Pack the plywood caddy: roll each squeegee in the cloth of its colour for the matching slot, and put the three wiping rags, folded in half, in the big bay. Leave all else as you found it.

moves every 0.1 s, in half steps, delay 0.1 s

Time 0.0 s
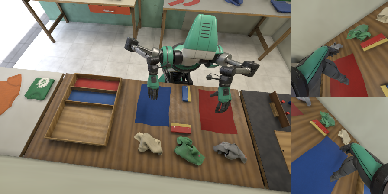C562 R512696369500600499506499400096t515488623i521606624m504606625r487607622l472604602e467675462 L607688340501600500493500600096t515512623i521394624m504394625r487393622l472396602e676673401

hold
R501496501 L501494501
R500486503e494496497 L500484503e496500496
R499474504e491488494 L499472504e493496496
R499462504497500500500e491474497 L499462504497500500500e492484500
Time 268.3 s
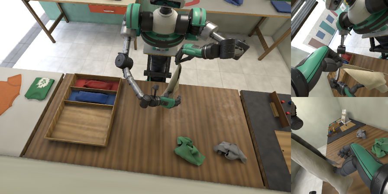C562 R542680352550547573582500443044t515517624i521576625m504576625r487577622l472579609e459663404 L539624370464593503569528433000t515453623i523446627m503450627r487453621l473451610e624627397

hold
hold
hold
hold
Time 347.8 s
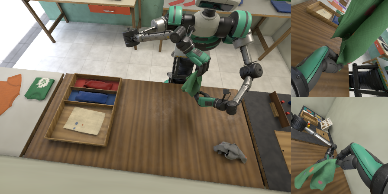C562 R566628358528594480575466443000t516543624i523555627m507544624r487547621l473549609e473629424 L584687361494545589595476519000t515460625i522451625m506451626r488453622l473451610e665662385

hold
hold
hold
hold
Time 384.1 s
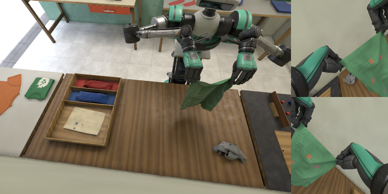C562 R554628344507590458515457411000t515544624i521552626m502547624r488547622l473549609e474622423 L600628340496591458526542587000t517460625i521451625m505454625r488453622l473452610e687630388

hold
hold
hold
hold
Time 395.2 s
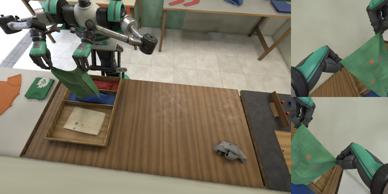C562 R362641370507592460517460410000t515544624i521552626m502547624r488547622l473549609e278627447 L408641367492591460529540587000t517460625i521451625m505454625r488453622l473452610e500637416

R495538456503500500500 L497538455503504500500
R495528451504500501500 L495528451503504500500
R495520448e514502477 L494518446503504500500e490502493
R495514442503500500500e512500479 L494514444
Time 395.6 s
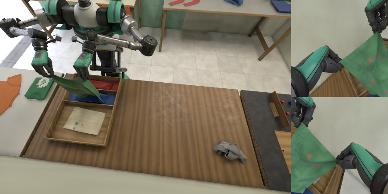C562 R361648361507593463517462409000t515544624i521552626m502547624r488547622l473549609e280630443 L407648358492592463532538587000t517460625i521451625m505454625r488453622l473452610e499639415

R494512441e518498476 L494512441501504499500
R494516441503500500500e519506474 L494514441503504500500
R492514442501500501500e518506476 L494514441503504500500
R494520444501498501500 L495520445504506501500
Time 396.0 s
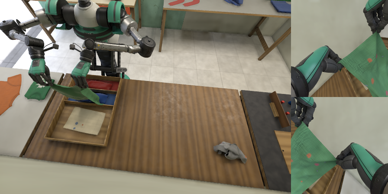C562 R359651349507593465517464408000t515544624i521552626m502547624r488547622l473549609e284630438 L405651346491593465535536587000t517460625i521451625m505454625r488453622l473452610e495640412

R495520445501496501500 L495522445503508503500
R494524446503496500500 L495522445501508504500
R495526448503496500500 L495526448503508503500
R494528449503496500500 L497528449504508504500
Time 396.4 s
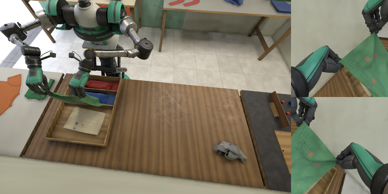C562 R358656338507594467520466408000t515544624i521552626m502547624r488547622l473549609e288632433 L404656334488594468539534586000t516460625i521451625m505454625r488453622l473452610e491642410

R494530452501496501500 L497528449504508504500
R494532455500494500500 L497532452501510501500
R495534456500490500500 L495534456500512500500
R494538458500488500500e518506484 L495538459500514500500
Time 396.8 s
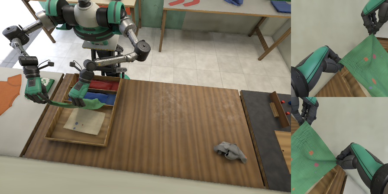C562 R357663328508595469524468408000t515544624i521552626m502547624r488547622l473549609e292635429 L403663324485595472544532584000t516459625i521451625m505454625r488453622l473452610e487644408

R497542460500486500500 L495540462500514500500
R497538466500488500500 L497538466500510500500
R498534473501490501500 L497534472500508500500
R497524480500494500500 L498524479500506500500
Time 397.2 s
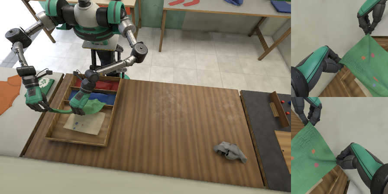C562 R356671320511595471532469411000t514544624i521552626m502547624r488547622l473549609e296637426 L402671317483595474551531580000t516459625i521451625m505453625r488453622l473452610e483646407

R498518487500496500500 L498518487500506500500
R500508494
hold
hold
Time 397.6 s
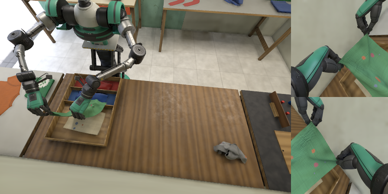C562 R356674318511595471535469411000t514544624i521551626m502547625r488547622l473549609e297638425 L402674314482595475554531578000t516459625i521451625m505453625r488453622l473452610e482647406

hold
L500500500
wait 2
R499500496500498500500 L500500497500502500500
R498502493499496499500 L500502492499504501500e497494497
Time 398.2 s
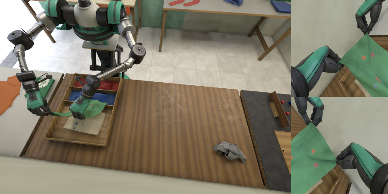C562 R356674318511595471535469411000t514544624i521551626m502547625r488547622l473549609e297638425 L402674314482595474554531578000t516459625i521451625m505453625r488453622l473452610e482647406

R498504487497494500500 L497502486499506501500
R497506483496492499500 L498504482496508501500
R497510477496490499500 L497508477494510503500
R497512475494490497500 L498512473496510504500
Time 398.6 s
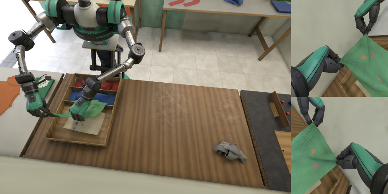C562 R355675315513594470538467414000t514544624i521551626m502547625r488547622l473549609e299639424 L401675311480594474557533575000t516459625i521451625m505453625r488453622l473452610e479647405

R497514475494488497500 L498514473496512504500
R495516473494488497500 L498516473494512503500
R495518476494488497500 L500518475494512503500
R495518476494490497500 L498520476496510504500
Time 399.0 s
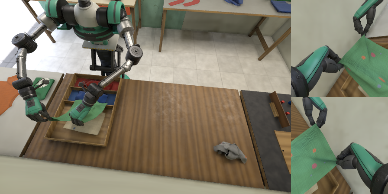C562 R355678309518593468545463419000t514544624i521551626m502547625r488547622l473549609e304643422 L401678305475593473562537569000t516459625i521451625m505453625r488453622l473452610e474648404

R495520476494490497500 L500520477496510504500
R497522477494490497500 L498522479496510504500
R497520480496490499500 L498522482496510504500
R498518484496492499500 L498520484496508501500
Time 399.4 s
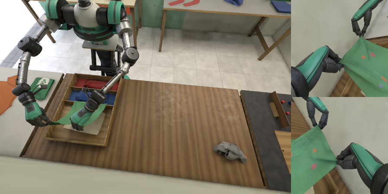C562 R354683304522591466550460423000t514544624i521551626m502547625r488547622l473549609e311647419 L400682301470591473566540563000t515460625i521451625m505453625r488453622l473452610e468651403

R498514490496494499500 L500514489496506501500
R497512494499496499500 L500510494
R499504496 L500506497
hold
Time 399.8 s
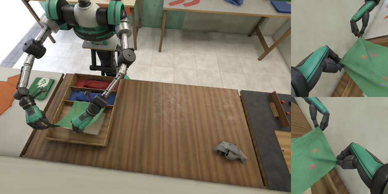C562 R354686302525591466552458426000t514544624i521551626m502547625r488547622l473549609e315648418 L400686299468591472568542560000t515460625i521451625m505453625r488453622l473452610e464652402

hold
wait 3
L499498501
R499498501 L499496501500502500500
hold
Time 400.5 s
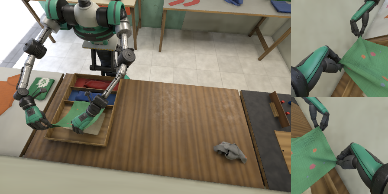C562 R354686302525591466552458426000t514544624i521551626m502547625r488547622l473549609e315648417 L400686298468591472568542560000t515460625i521451625m505453625r488453622l473452610e464652402

L500498500
hold
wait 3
R500496500 L500496500
R501494499 L500494497
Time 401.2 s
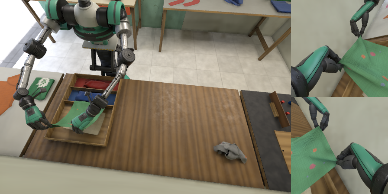C562 R354685302525591466552458426000t514544624i521551626m502547625r488547622l473549609e315648418 L400685298468591472568542560000t515460625i521451625m505453625r488453622l473452610e464651402

R500490497 L500490497
R499490496497500500500 L499488496
R498486493 L500486494499500501500
R498484493 L498484493
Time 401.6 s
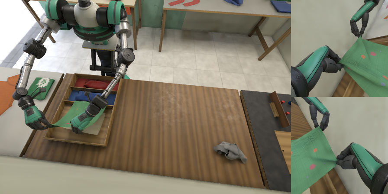C562 R354684301524590465553457426000t514544624i521551626m502547625r488547622l473549609e315648417 L400683297468591472568542560000t515460625i521451625m505453625r488453622l473452610e463650401

R498480493 L501482493
R498482493499500499500 L498482493499500501500
R500484492 L498484493
R500486494 L500488494
